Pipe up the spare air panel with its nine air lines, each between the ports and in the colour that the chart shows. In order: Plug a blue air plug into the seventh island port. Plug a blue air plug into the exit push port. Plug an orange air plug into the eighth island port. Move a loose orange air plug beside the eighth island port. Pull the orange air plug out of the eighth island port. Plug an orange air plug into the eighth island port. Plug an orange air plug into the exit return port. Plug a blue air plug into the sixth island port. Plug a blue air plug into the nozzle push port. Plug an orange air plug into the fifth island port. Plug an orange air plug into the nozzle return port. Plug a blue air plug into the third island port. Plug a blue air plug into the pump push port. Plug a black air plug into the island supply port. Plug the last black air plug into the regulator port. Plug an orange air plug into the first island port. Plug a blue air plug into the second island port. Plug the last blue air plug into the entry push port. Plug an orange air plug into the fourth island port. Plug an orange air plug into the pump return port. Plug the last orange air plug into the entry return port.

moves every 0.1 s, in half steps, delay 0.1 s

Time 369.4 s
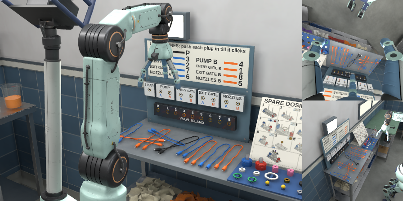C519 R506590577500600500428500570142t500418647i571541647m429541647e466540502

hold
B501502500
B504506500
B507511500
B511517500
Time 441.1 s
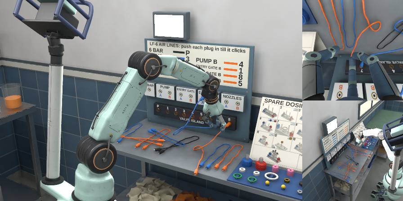C519 R570666646520595525464483592024t500455647i506503646m492504647e491576585

R473506456488568517500
R473506456487568515500
R475506456487568511500
R475508456485570508500
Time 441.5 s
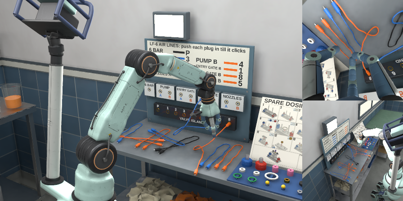C519 R565667637516598510509489599024t500455647i506503646m492504647e489574584

R473510456484572506500
R473510454484572502500
R475510452484570498500
R473510453483570494500
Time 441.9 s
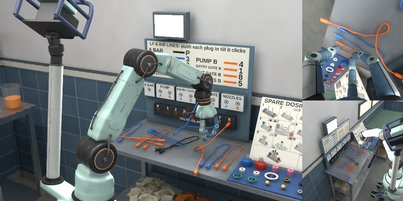C519 R559669626513599491558500581024t500455647i506503646m492504647e488574585

R471512451483570492500
R469512449483570488500
R469512449480568486500
R466512447480566484500
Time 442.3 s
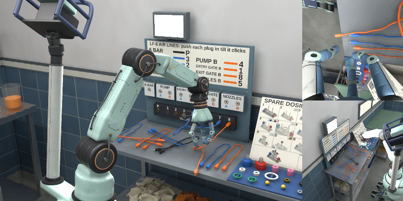C519 R552672614509595471593502536024t500455647i506503646m492504647e487573585

R464516445480564480500
R466526447482562478500
R471538453481558476500
R489560471484548478500
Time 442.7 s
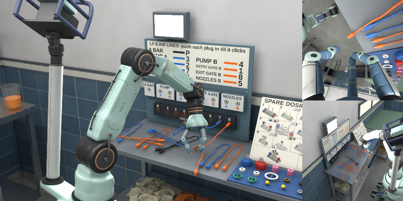C519 R545675603505590456599492495024t500455647i506503646m492504647e486573585

R503574490486536481500
R508562499493520491500
R506540501498508496500
R502518500
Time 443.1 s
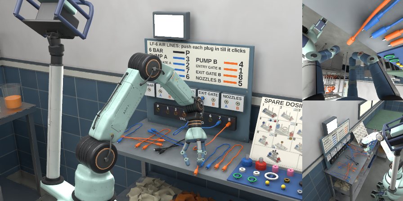C519 R545690599503584446592477469024t500455647i506503646m492504647e493581592

hold
R500500500
hold
hold
R505504508506500499500
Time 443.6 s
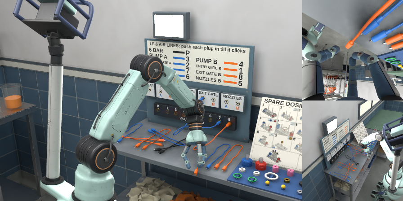C519 R545691599503584446592477469024t500455647i506503646m492504647e494581592

R507506513512502499500
R507510509510502499500
R506514503
R504516500
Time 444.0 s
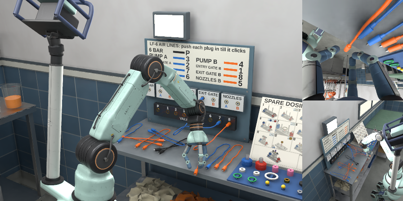C519 R546693601503587451592478466024t500455647i506503646m492504647e494581591

R504516500
R504514500
R504510500
R502506500
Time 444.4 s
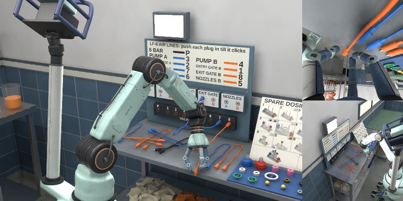C519 R547696601503587451592478466024t500455647i506503646m492504647e496583593

hold
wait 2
R500502496t500505500i497499501m504498499
R499504494
hold
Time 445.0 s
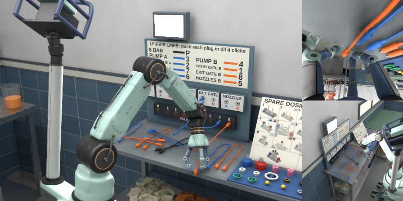C519 R547697600503587451592478466022t500457647i506503647m493503647e496583592

R500500498t500505500m504499499
Rt500505500
Rt500505500
R498502500t500505500
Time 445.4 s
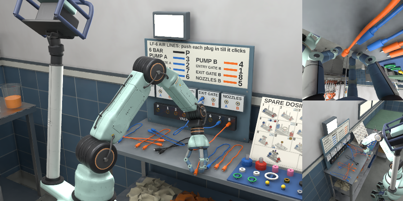C519 R547697600503587451592478466017t500464647i506502648m493503648e496583592

Rt500505500
R496500500t500505500
R496500500t500505500
Rt500505500
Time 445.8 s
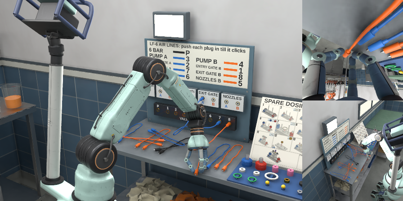C519 R547697600503587451592478466014t500469647i506502648m493503648e496583592

R498500502t500505500
R496500502t500505500
Rt500505500
R498502500t500505500
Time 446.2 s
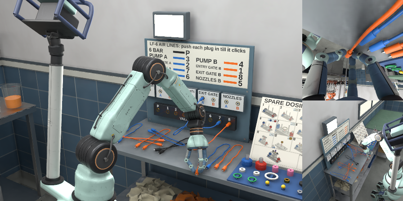C519 R546697600503587451592478466010t500474647i506502648m493503648e496583593

R498502502t500514494i480490486m520489486
Rt500527484i466481467m535481467
Rt500536475i458476449m543476449
Rt500534477
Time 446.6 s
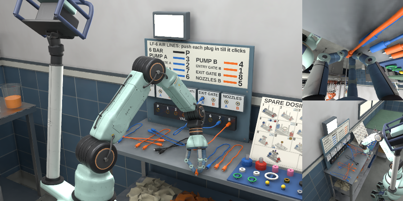C519 R546697600503587451592478466005t500479646i505503647m495502647e496583593

Ri458476449
Rt500531480
Rt500530480
hold
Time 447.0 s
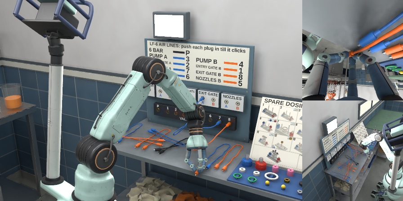C519 R546697600503587451592478466002t500482643i504504647m496502647e496583593

hold
R500480500
R500458500500498502500
R500432500507482507500
R500416500514464515500
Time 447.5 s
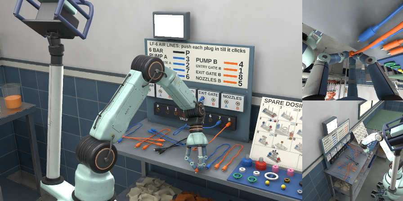C519 R546691601503587452593479469002t500483643i504504647m496502647e492578589

R500410502516452518500
R501416510518444520500
R505430526518440518500
R510440541518436516500
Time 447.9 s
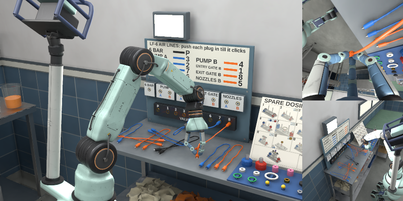C519 R546673603507594466600494504002t500483643i504504647m496502647e482569580

R511450551518434514500
R512458557517432510500
R510464559517430506500
R510468561519428504500
